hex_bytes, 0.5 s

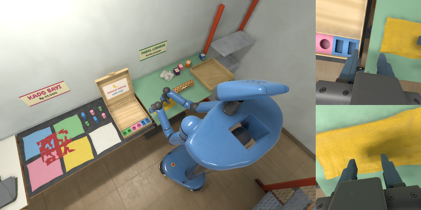R 140 1406 944, -3 100 5, 84 0 54, 50. L 12 1311 778, -20 92 32, 84 0 54, 40. Base. Camera 2323, 4 84 54, 100 -5 0

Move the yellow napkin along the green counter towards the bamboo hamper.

840801A3C80177D802682800800800800800800926800800800
